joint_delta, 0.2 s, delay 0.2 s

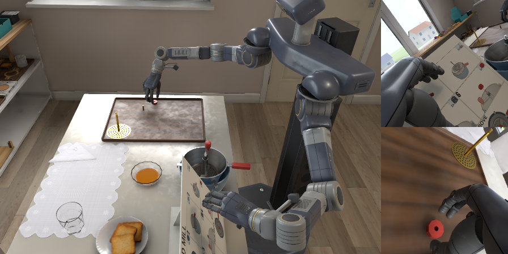R joints 75 71 -82 46 107 -73 -79, 480 -528 44, 0 -1 -100, 74 67 -1, 44, tips 14 17 124, 24 77 126, 6 76 125, -10 40 66, -21 39 60. L joints 69 61 -38 60 105 -104 -65, 473 407 221, 15 -48 -87, -51 72 -48, 96, tips 15 12 123, 21 -106 124, 4 -106 125, -13 -107 122, -28 -104 102. Torso joints 515. Base. Camera 771 953 992, -25 -75 -61, -95 31 2

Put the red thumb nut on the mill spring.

R490481498476497513477499t500500500i500500500m500500500r500500499l500500500 B500500500
